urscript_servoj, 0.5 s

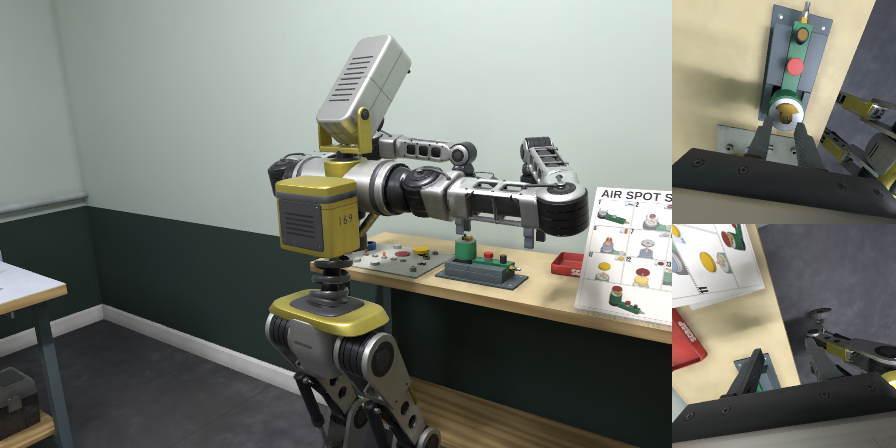R joints 116 96 -99 131 99 -104 -54, 277 -369 159, 0 0 -100, -100 -3 0, 58. L joints 101 -7 -96 79 103 -85 -4, 387 -115 130, 0 0 -100, -100 -4 0, 30. Torso joints 405. Base. Camera -975 -908 536, 71 67 -23, 67 -74 -6
servoj([2.0172, 1.6719, -1.7292, 2.2937, 1.7296, -1.8135, -0.9512]) # right
rq_move(121) # right
servoj([1.7685, -0.1141, -1.6751, 1.3733, 1.7899, -1.4870, -0.0646]) # left
rq_move(184) # left
set_torso([0.405])
set_base([0.000, 0.000, 0.0000])

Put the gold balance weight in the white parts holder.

servoj([1.7389, -0.1199, -1.6971, 1.3743, 1.7658, -1.4628, -0.0326]) # left
set_base([0.000, 0.000, 0.0003])
